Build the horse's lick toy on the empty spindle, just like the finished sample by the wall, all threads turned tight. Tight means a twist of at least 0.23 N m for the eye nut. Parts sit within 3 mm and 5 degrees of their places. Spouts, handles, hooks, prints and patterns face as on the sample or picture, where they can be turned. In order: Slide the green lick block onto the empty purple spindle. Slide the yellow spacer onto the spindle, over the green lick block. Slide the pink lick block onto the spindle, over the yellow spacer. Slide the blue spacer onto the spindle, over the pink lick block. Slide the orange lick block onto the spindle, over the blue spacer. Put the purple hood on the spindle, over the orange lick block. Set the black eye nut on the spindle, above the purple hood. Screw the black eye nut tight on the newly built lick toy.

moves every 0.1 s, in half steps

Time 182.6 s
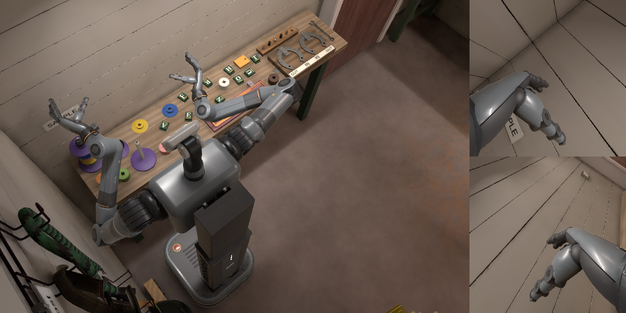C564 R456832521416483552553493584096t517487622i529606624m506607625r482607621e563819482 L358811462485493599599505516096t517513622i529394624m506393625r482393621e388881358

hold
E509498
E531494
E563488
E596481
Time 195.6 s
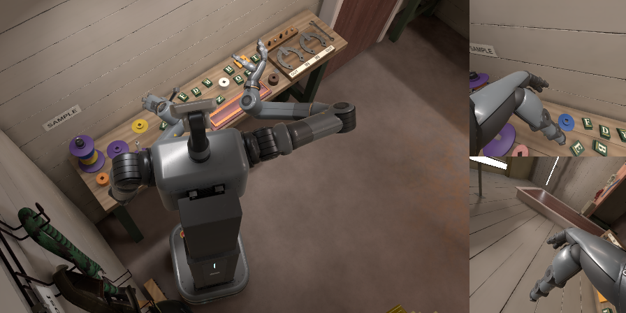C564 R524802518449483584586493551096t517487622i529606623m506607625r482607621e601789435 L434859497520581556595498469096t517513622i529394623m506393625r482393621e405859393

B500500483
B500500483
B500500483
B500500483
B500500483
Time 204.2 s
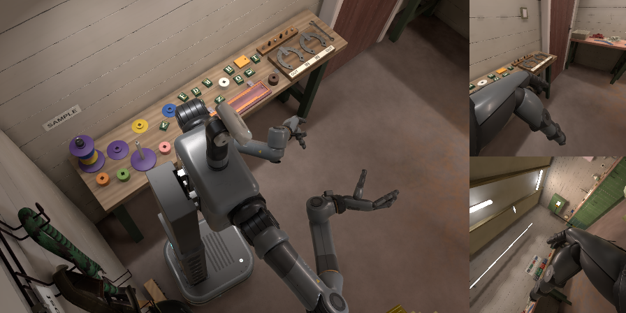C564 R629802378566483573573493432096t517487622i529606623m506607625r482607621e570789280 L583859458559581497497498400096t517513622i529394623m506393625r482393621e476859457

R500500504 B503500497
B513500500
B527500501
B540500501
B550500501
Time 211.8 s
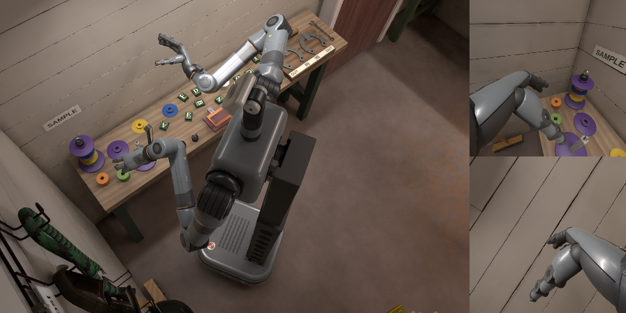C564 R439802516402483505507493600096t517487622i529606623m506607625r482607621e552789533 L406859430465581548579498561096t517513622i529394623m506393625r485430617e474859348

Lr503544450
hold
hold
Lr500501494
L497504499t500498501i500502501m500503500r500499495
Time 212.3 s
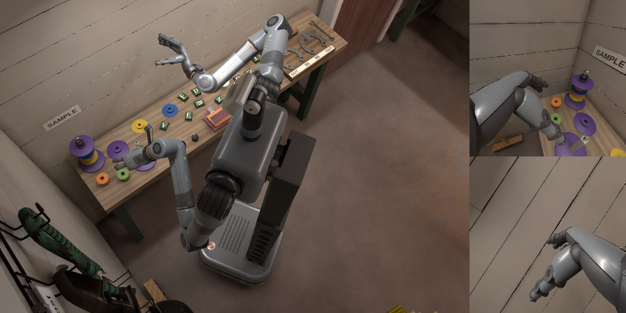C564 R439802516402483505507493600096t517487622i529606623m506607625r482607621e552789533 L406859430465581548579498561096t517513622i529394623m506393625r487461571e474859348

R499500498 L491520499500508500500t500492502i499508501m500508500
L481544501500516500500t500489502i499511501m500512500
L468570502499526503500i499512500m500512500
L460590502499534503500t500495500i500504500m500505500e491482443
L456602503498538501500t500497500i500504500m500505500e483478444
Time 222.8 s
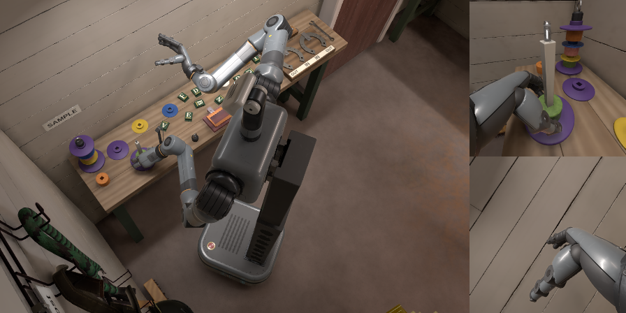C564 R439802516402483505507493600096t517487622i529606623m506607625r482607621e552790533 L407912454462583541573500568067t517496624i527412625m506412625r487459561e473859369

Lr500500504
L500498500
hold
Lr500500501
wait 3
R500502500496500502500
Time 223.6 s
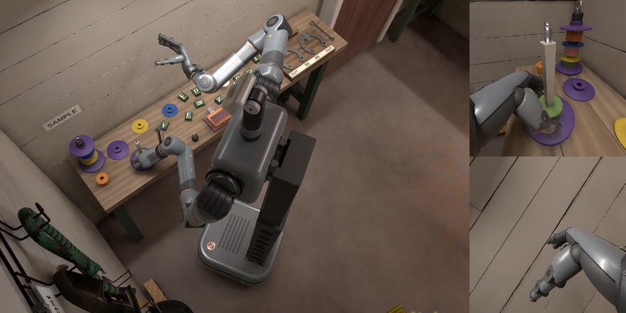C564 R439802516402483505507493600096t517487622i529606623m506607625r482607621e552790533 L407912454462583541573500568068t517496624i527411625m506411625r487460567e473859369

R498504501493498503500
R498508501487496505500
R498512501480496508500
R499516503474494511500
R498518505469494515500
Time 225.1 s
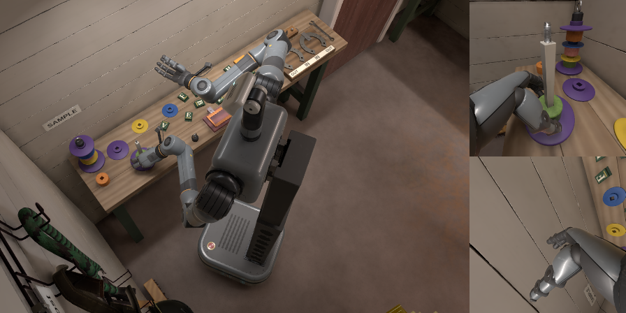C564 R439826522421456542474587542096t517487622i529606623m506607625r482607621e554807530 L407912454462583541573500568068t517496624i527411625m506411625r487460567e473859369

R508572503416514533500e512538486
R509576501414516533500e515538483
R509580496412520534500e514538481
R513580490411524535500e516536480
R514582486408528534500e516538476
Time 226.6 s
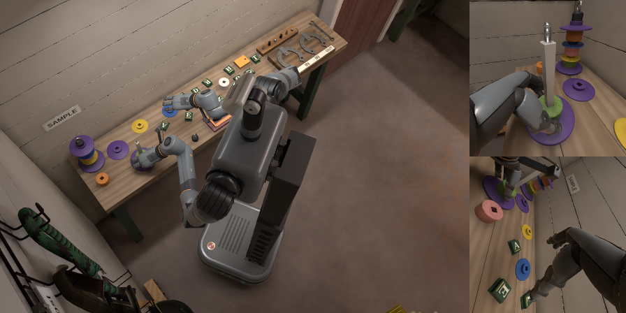C564 R450887504481589541402482494096t517487622i529606623m506607625r482607621e569835509 L407912454462583541573500568068t517496624i527411625m506411625r487460567e473859369

R504528468430544518500e519518466
R503522471435542516500e518516471
R505518476439542514500e518514471
R505514481443538513500e516512472
R504512483449536512500e515510474
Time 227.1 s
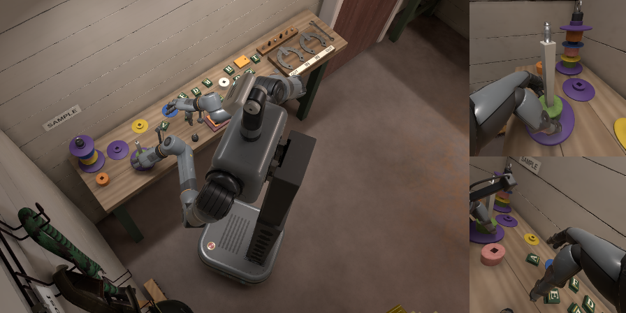C564 R451893496475597496411478541096t517487622i529606623m506607625r482607621e574839501 L407912454462583541573500568068t517496624i527411625m506411625r487460567e473859369

R504510488454534510500e512510476
R502508490460530508500e511508478
R501506493466524507500e509506481
R501504493471520508500e508504484
R502504495476518505500
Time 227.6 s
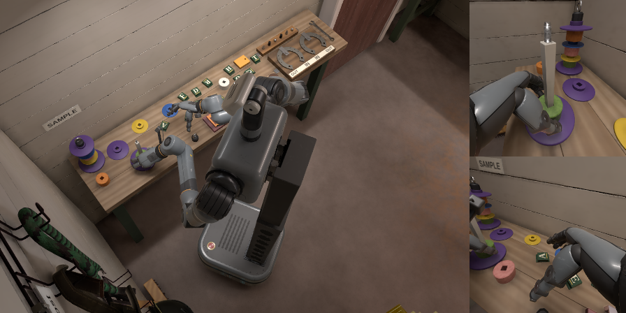C564 R451895492460586468429494570096t517487622i529606623m506607625r482607621e577841495 L407912454462583541573500568068t517496624i527411625m506411625r487460567e473859369

R501504497482514503500e504504490
R500502500489508500500
R500500500496504500500
hold
hold
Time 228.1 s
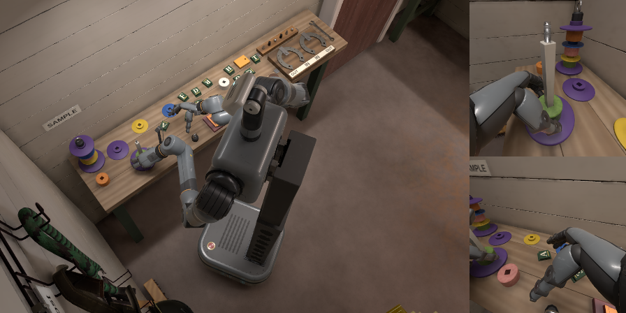C564 R451895491457582463435500576096t517487622i529606623m506607625r482607621e577842493 L407912454462583541573500568068t517496624i527411625m506411625r487460567e473859369

hold
Rm500496500
Rm500476498r501485501
Rm500450481r504457493
Ri500499500m500444457r505438466
Rm500464457r503451449
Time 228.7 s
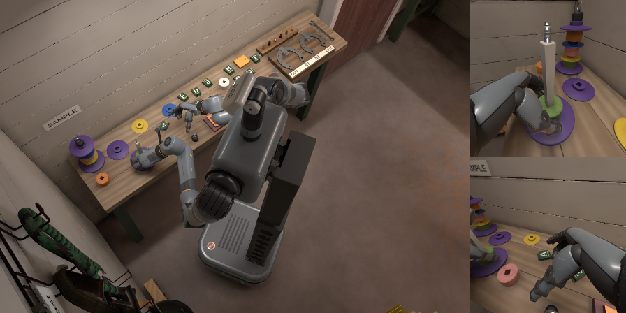C564 R451895491457582463435500576078t517487622i529606624m506557606r486563613e577842493 L407912454462583541573500568068t517496624i527411625m506411625r487460567e473859369

Rm500486473r501477457
Rm500497491
Rm500499495r500499493
Rt500501500i500496501m500500496r500500496
R486504504498502501500t500507502i499488502 L510496492
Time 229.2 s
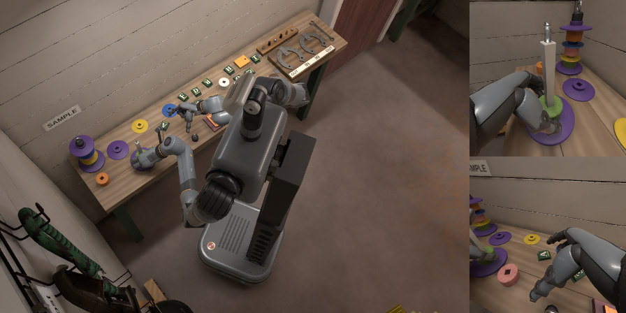C564 R451895491457582463435500576071t517487622i529604624m506544576r487540568e577842493 L407912454462583541573500568068t517496624i527411625m506411625r487460567e473859369

R466508507498506501500t500512502i498484501 L518490480500502500500
R443512513496510500500t500514501i499487500 L526484468
R424516516495514498500i499489500e426542498 L530478462503504501500
R413518519495516498500t500506500i499489500e413544495 L527464456
R406520519496518500500i500494500e407540489 L517444452500504500500e510500440
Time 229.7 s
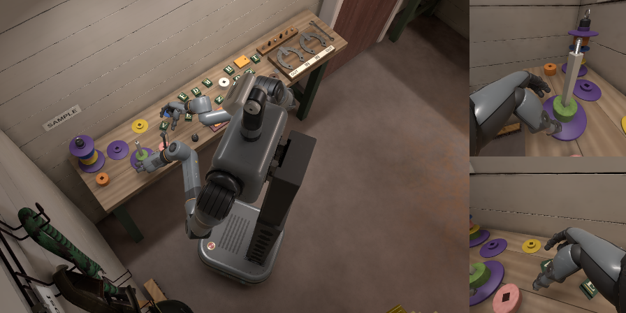C564 R438898494454581464441503581046t517503626i527585625m506544575r487540567e561851493 L413908447463583542575500566068t517496624i527411625m506411625r487460567e478861358

R407520521496518500500t500502498i500495500 L486442450500506500500e492494445
R407520521495518498500t500508499 L449454450e478490453
R410520522495516498500t500507500i500499500 L426472451500506500500
R413518521496516500500t500507500i499491499m500500499r500500499 L416484448498508501500
R431514516497514499500t499500500i500499500m500500499r500501500 L414494445499508503500
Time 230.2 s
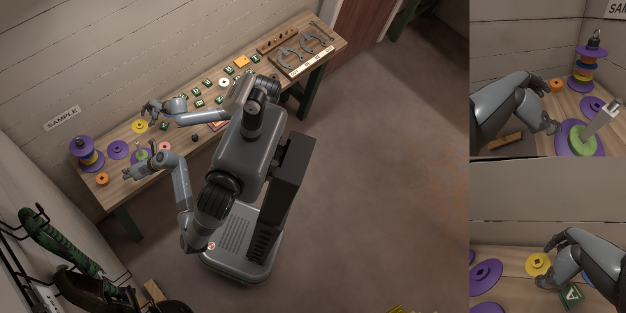C564 R410904501449580467456508589034t517510624i526577625m506544575r487540567e536858489 L401896432465583544579500562068t517496624i527411625m506411625r487460567e473858344

R451510512497510499500t500503500i500501500m500499500r500501500 L415496442501508502500e467476453
R476504505t500503500m500500501r500500501 L421498444500508500500e467476457
L424500447500506500500e472478464
R500500500i500501500 L439502458501504502500e479482474
Rr500500499 L455500469501502502500
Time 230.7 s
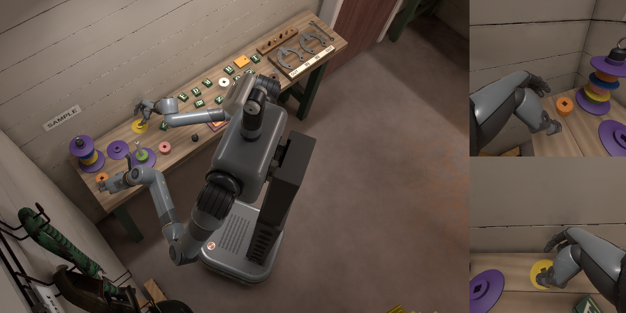C564 R403905502448580469460510591031t517514624i526578625m506544575r487540567e528858487 L381895418467582547582500557068t517496624i527411625m506411625r487460567e465852334

L476500484
R500500500500502500500 L493500494500500500500
hold
L502500499
hold
hold
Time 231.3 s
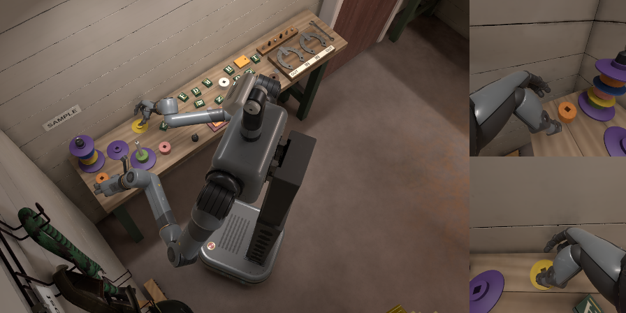C564 R403906502448580469461510591031t517514624i526578625m506544575r487540566e528858487 L377895415468582547583500556068t517496624i527411625m506411625r487460567e464852333

R497514497
R496530495
R495538493
R495538493500498500500
R497532497
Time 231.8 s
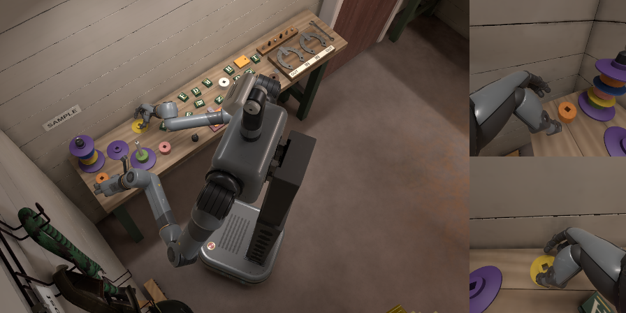C564 R402913501448580469460510591031t517514624i526578625m506544575r487540566e525858484 L377895415468582547583500556068t517496624i527411625m506411625r487460567e464852333

R497528499
R499524498e492500497
R500520500e495500498
R501512502e497500499
R500504500
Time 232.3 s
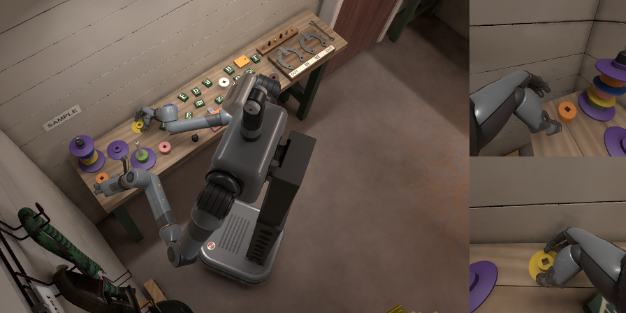C564 R402919501448580469460510591031t517514624i526578625m506544575r487540566e524859483 L377895416468582547583500556068t517496624i527411625m506411625r487460567e464852333

hold
R503502501
Rt500503500i500497500
Rt500508500i499492500
Rt500512500i499488500
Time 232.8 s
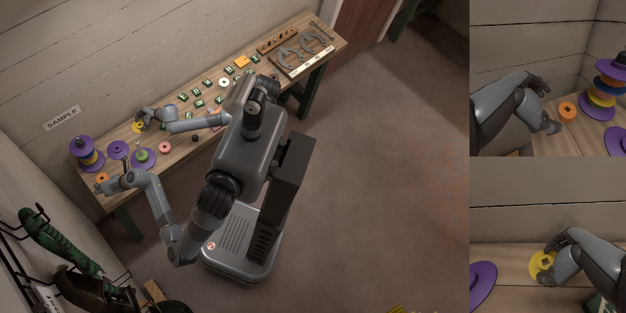C564 R402919501448580469460509591027t517516624i526576625m506544575r487540566e524859483 L377895415468582547583500556068t517496624i527411625m506411625r487460567e464852333

R500502500t499511500i499489500
Rt499503499i500497499m500500499
Rt499507498i499492497m500500497r500500498
Rt501514496i499485495r500500497
Rt501516496i499485496m500500497
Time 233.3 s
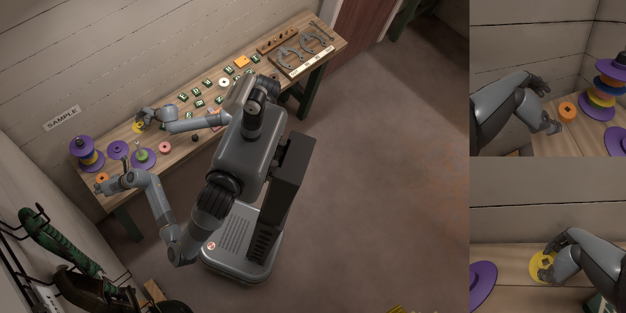C564 R402919501448580469460510591017t518523623i526569624m506544572r487540564e524859483 L377895415468582547583500556068t517496624i527411625m506411625r487460567e464852333

R500502500t501517496i499484496m500500497r500500497
Rm500500497r500500497
Ri499483495m500500497
Rt501517496m500500497r500500497
hold
R500498500m500500497r500501497
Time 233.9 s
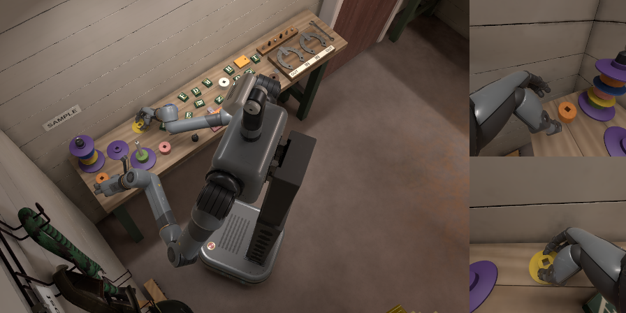C564 R402919501448580469460510591017t518523623i525568624m506544568r487540559e524859483 L377895415468582547583500556068t517496624i527411625m506411625r487460567e464852333

R500480500502502499500
R500454500m500500497r500501498
R501424491501504502500t503511498i499489497m500500497r500501498e517498510
R505404481501506502500t503506499i500494499m500501498e518500508
R506396467500506500500t503508499i499493499r500501499e512502497
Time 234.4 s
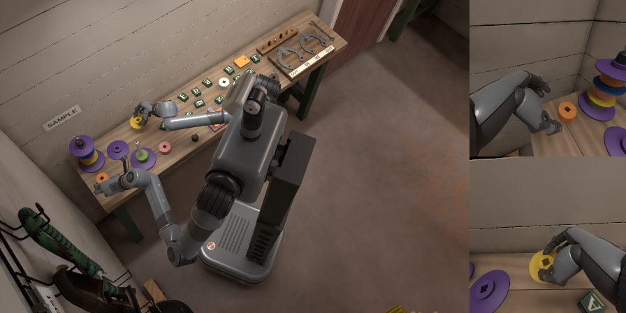C564 R402904499447580471463509592017t517523623i525568624m506544564r487542556e527859485 L377895416468582547583500556068t517496624i527411625m506411625r487460567e464852333

R507396458500506500500t502510498i499491498e505504491
R507396454500506500500t502512498i499488497e499504487 L499500498
R508400451499506498500t502514497i499486496e491504484
R509400444497508499500t502515497i499485496e483502479
R510408435498508501500t502517496i498483495e478502479
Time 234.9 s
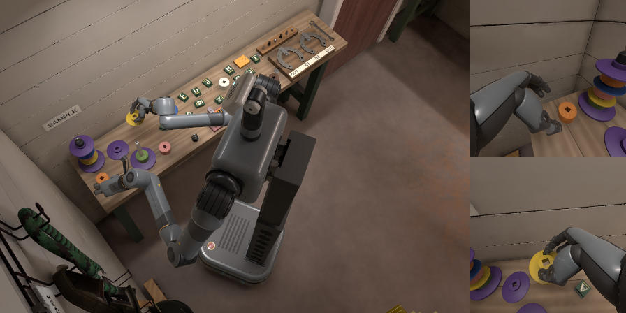C564 R405874485445580474470510595017t517523623i525568625m506545564r486543556e526859481 L377895415468582547583500556068t517496624i527411625m506411625r487460567e464851333

R514424423500508500500t503517496e475498493 L501500502
R515442410500508500500e472498494
R515470401500508500500e472496496
R514494399500506500500e473494498
R513508417500504500500e479494502
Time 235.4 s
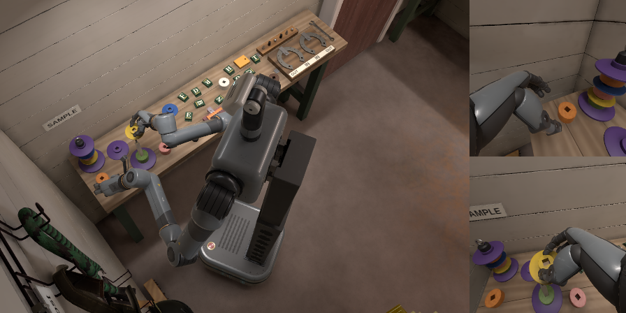C564 R409865461443579479476509597017t517523623i525568625m506545564r486543556e520859479 L377895416468582547583500556068t517496624i527411625m506411625r487460567e464852333

R509514444499504498500e488498496
R506512472e493500494
R501504491t503511498i499489497
Rt503507499i499493498
hold
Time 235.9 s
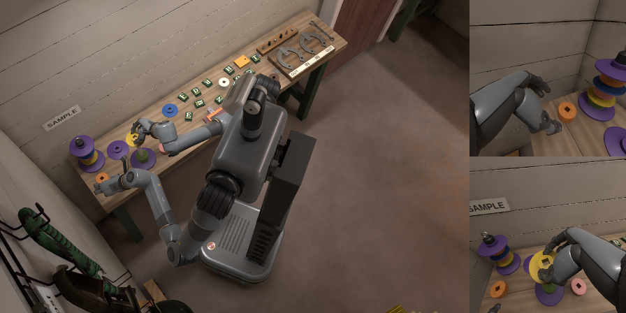C564 R410866456443580480478509597018t517523623i525568625m506545564r486543556e518859479 L377895416468582547583500556068t517496624i527411625m506411625r487460567e464852333

R500502500498498501500
R501514502497498499500
R499526503497500497500 L501500497
R499530503497500497500
R499528503 L500500500
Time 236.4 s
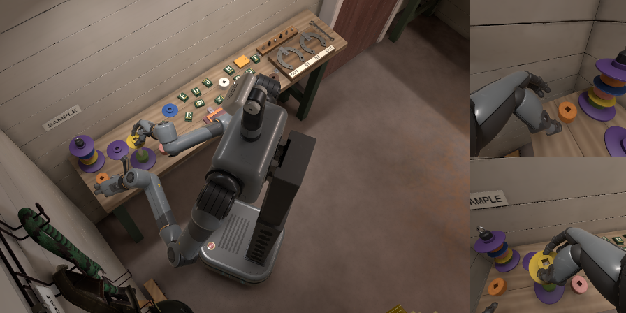C564 R410872456445580477477512597018t518523623i525569625m506545564r486543556e519859478 L377895415468582547583500556068t517496624i527411625m506411625r487460567e464852333

R501526502
R502526499
R500532500
R500540500e509500505
R499552498e509500507
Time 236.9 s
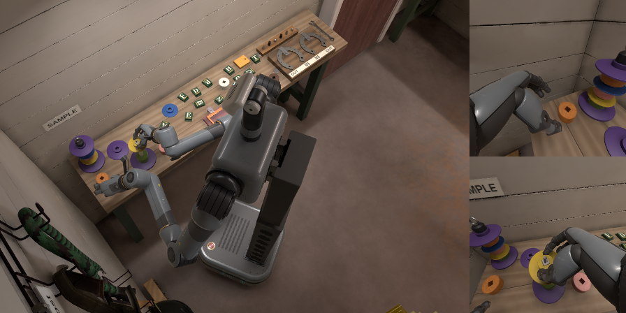C564 R409881456445580477477512597018t518522624i525569624m506545564r486543556e522859479 L377895415468582547583500556068t517496624i527411625m506411625r487460567e464852333

R500568500e512502504
R501574502e513502499
R500574500e508502499
R500570500e506502498
R500560500t501509498e503502497
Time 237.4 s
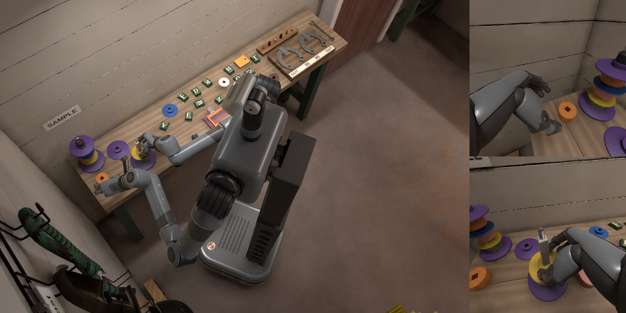C564 R409898456445580477477512597018t518522624i525568624m506545564r486543556e524860479 L377895415468582547583500556068t517496624i527411625m506411625r487460567e464852333

R500546500t501508499i499493499e501500497
R500528500
R500512500
R501506502
Rt502510498i499491498
R500504500t502512497i499490497
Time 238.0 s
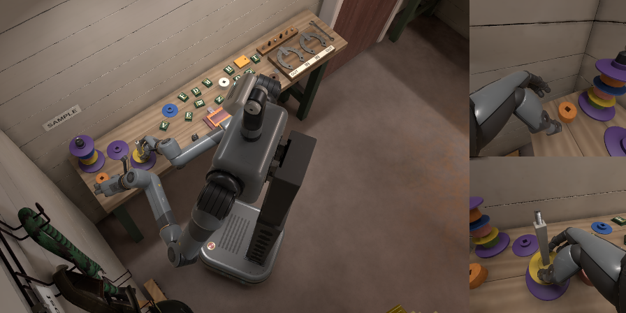C564 R409905456444580477477512597018t517522624i525568625m506545564r486543556e524860478 L377895415467582547583500556068t517496624i527411625m506411625r487460567e464852333

Rt502510498i499492498
R500502500t501503500i500497500
R501500502t500499500i500501500
Rt500498500i500502500
R500500500t500498500i500502500
Rt500498500i500503500
R500498500t500495500i500507500m500500502r500499502
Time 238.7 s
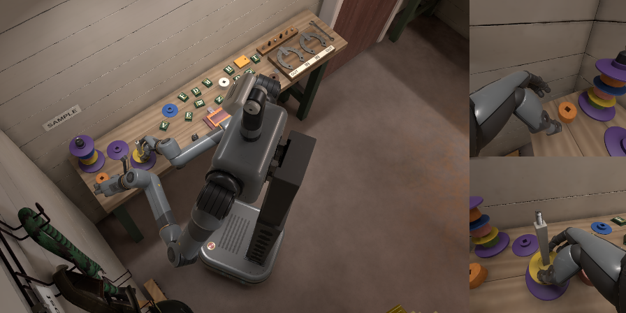C564 R409905456445580477477512597022t517520624i526570625m506545564r486543556e524860478 L377895415468582547583500556068t517496624i527411625m506411625r487460567e464852333

R505490502t500495500i501509500m500499505r500499505
R511482506m500498507r500497506
R519480509i500502500m500499507r500498506
R531482511m500500506r500499505
R544484517r500500504
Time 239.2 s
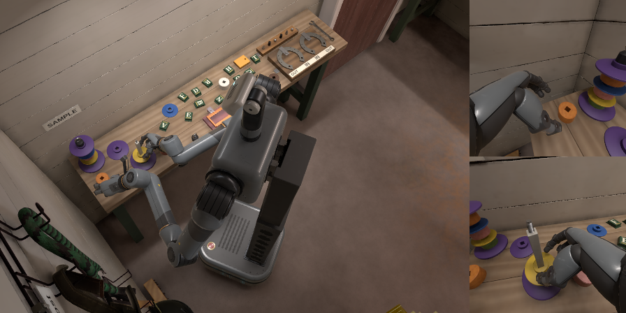C564 R414901458445580477477512597029t517515624i526578625m506543572r487540564e528860480 L377895415468582547583500556068t517496624i527411625m506411625r487460567e464852333

R550484522
R543486519m500500501e541496522
R532490515m500500501r500500501e529494518
R518496506
hold
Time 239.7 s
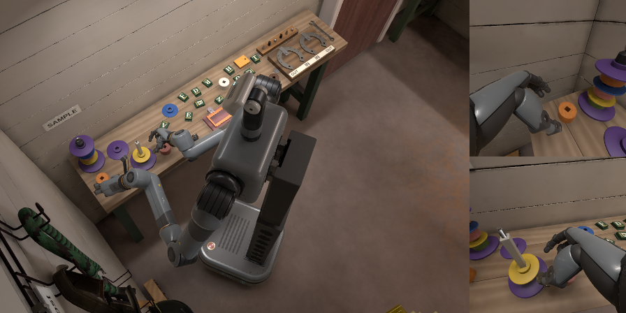C564 R423898462445580477477512597030t517515624i526578625m506544575r487540567e538859484 L377895415467582547583500556068t517496624i527411625m506411625r487460567e464851333

R499500498
hold
hold
Rt500497500i500504501m500500504
Rt500489501i501513502m500506522
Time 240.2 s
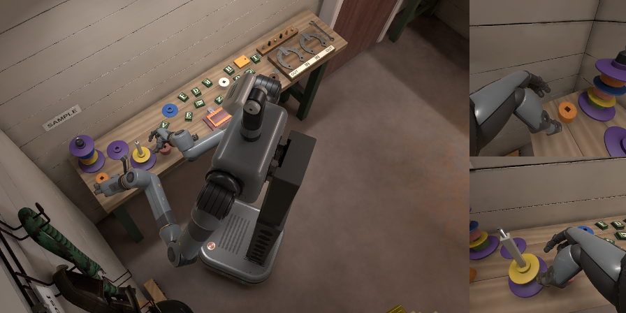C564 R423898462445580477477512597032t517514624i527580625m506543577r487540567e538859484 L377895415468582547583500556068t517496624i527411625m506411625r487460567e464851333

Rt500479500i502519501m500529543
Rt500476498i502523497m500552543
Rt500483497m500552526
Rt500491498m500538508
Rm500518500
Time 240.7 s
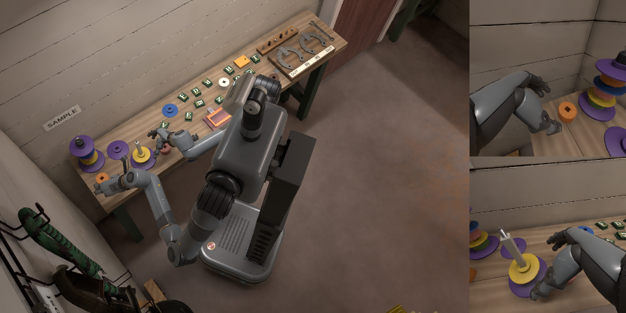C564 R423898462445580477477512597096t517488622i529606623m506602625r487540567e538859484 L377895415468582547583500556068t517496624i527411625m506411625r487460567e464851333

Ri500501500
R501500502t500508502i499494502m500498500
R506502504502496499500t500511502i499487502m500491500
R513504510504488500500t500511501i499485501m500488500
R521506515506480500500m500489500
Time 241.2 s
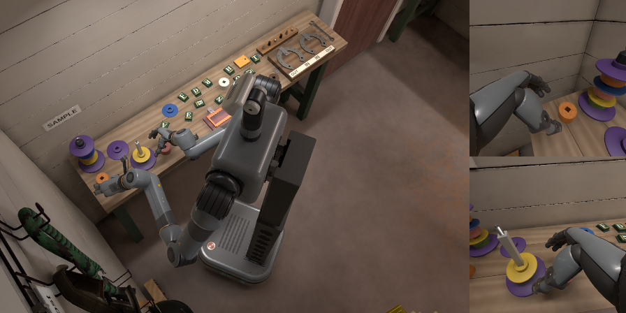C564 R425898463446581476473511596082t517497624i528594625m506598625r487540567e540858486 L377895415468582547583500556068t517496624i527411625m506411625r487460567e464851333

R528508521507476501500t500504500i500497500m500495500
R532508526509472501500m500499500
R532508526511470500500t500507501i500497500m500498500r500500499e536466556
R531508524509470501500t500502500i500500499r500501500e532464556
R530510520508472499500t500503500i500500499
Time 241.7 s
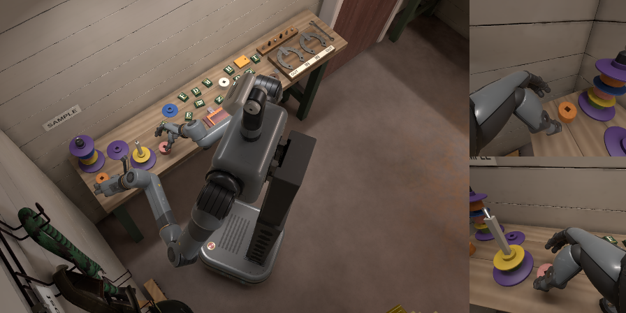C564 R434901470453583469448502585070t517504624i527589624m506591625r487540566e549851499 L377895415468582547583500556068t517496624i527411625m506411625r487460567e464852333

R523508514506478500500t500510500i500497501m500494500r500500498
R515506511504484500500t500500499i500500501m500499500r500500501
R508502508502492499500t500498500r500500501
hold
Ri500501499
Rt500499500
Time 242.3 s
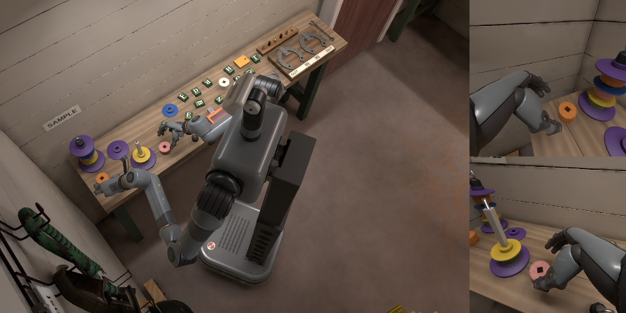C564 R437902472457584467440501580070t517504624i527590625m506590625r487541567e553846505 L377895415468582547583500556068t517496624i527411625m506411625r487460567e464852333

R499500498
R496512495
R490526491
R486536488503500501500
R486538488
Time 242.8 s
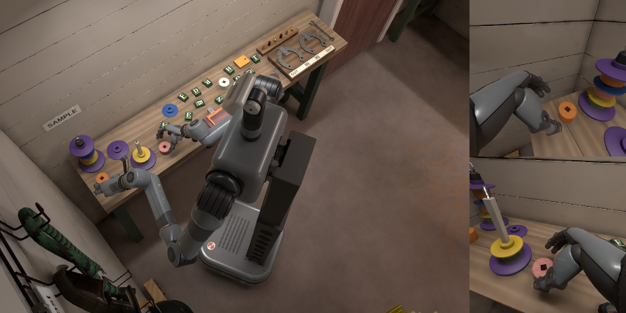C564 R435907470457584468440500580070t517503624i528590624m506590625r487541567e551849502 L377895415468582547583500556068t517496624i527411625m506411625r487460567e464852333

R490534491500500500500e485510489
R497528497
R500526500 L501500502
R500524500
R500514500
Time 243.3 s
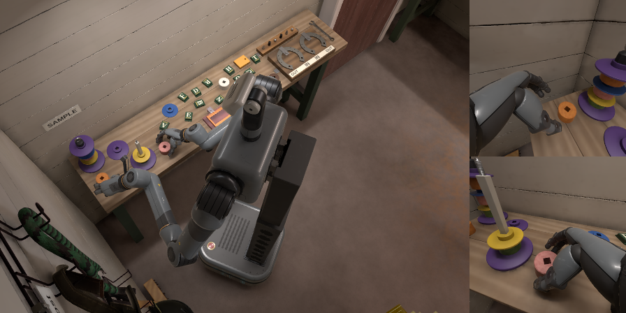C564 R434915469457584468440500580070t517503624i528590624m506590625r487541567e548851499 L377895416468582547583500556068t517496624i527411625m506411625r487460567e464852333

hold
hold
Rt500501500i500497500m500498500
Rt500507500i499491500m500492500
Rt500511500i499487500m500488500
Rt500511500i499487500m500488500
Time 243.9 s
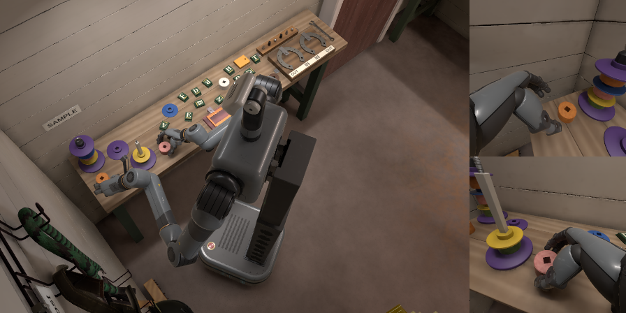C564 R434915469457584468440500580057t517509624i527582624m506583625r487541567e549851499 L377895416468582547583500556068t517496624i527411625m506411625r487460567e464852333

R499500498t500510500i500495500m500495500 L499500498
Rt500501499i500499500m500499499
Rt501509499i500497500m500496499r500500498
Rt501517498i499492499m500491498r500500497
Rt501520498i499490499m500490498
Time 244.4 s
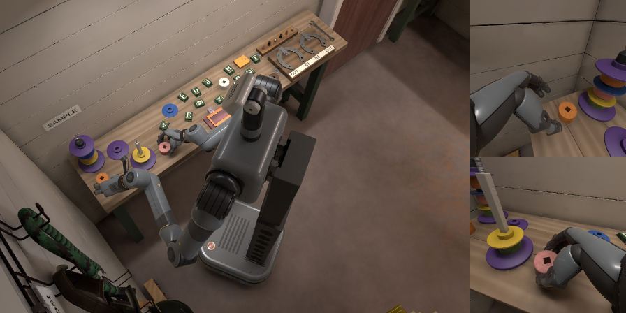C564 R434915469457584468440500580049t517513624i526577625m506579625r487541564e548852499 L377895415468582547583500556068t517496624i527411625m506411625r487460567e464852333

Rt502522496i499488498m500488497r500500497
Rr500500497
Rm500488497r500500497
Rt502522497r500500497
R501496502 L501498502
R501478502500502500500r500500497
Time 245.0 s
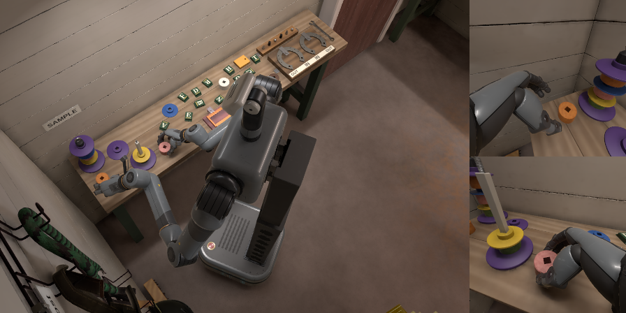C564 R434915469457584468440500580048t517513623i526577624m506578624r487541560e548852499 L377895415468582547583500556068t517496624i527411625m506411625r487460567e464852333

R500454500500504500500
R496426495500508500500e501492513 L502500499
R492402492500510500500r500501498e493494514
R482390488500510500500e481500506 L501500497
R477388486500510500500e469506498
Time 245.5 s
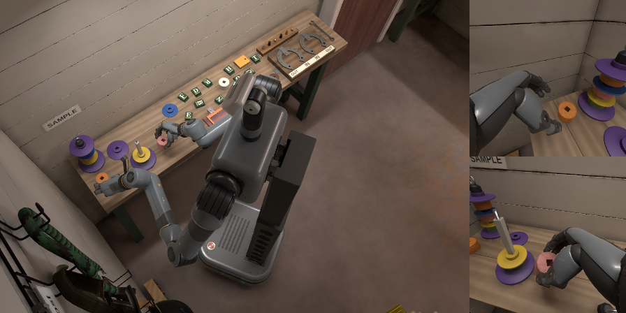C564 R432895468455584471446500584047t516514624i526575624m506579624r487542557e547850501 L377895416468582547583500556068t517496624i527411625m506411625r487460567e464852333

R473388483500510500500e456510492
R471390482501510502500e444514486
R466392480501512502500e428516478
R457400475500514500500e411516468
R441426466500516500500e395512457
